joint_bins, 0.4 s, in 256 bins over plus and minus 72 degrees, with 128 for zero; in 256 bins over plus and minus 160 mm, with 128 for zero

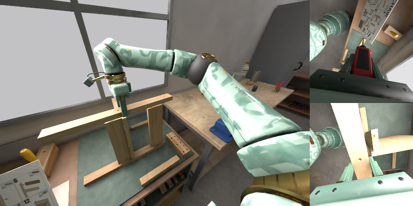R joints 114 23 -94 81 -111 122 -74, 494 -109 403, -9 1 -100, 100 2 -9, 44. L joints 116 53 -72 90 -122 143 93, 451 280 526, 6 -27 -96, 98 20 0, 42. Torso joints 367. Base. Head -31 32. Camera 134 -46 655, 73 -44 -53, -51 -86 0

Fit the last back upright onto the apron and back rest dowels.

125 127 126 124 127 125 126 77 128 128 128 128 128 128 128 74 128 128 128 128 128 128
